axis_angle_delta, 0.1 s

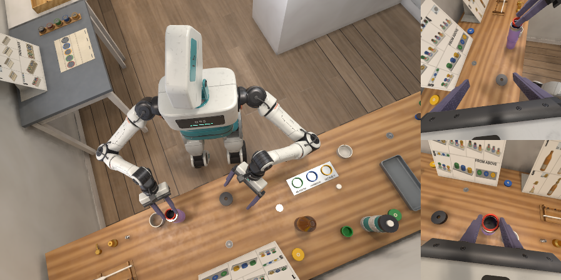R 500 -198 205, 55 22 -81, 37 -93 -1, 50. L 444 128 260, 35 -41 -85, -77 -64 0, 128. Base. Camera 584 133 1389, -34 -9 -94, 6 99 -12

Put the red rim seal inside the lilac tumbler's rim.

right position: 0.3 0.1 -0.7; rotation: 0.22 -0.94 -0.25 0.1; gripper: 4.6
left position: 0.0 0.0 0.0
base: 0.0 0.0 0.0
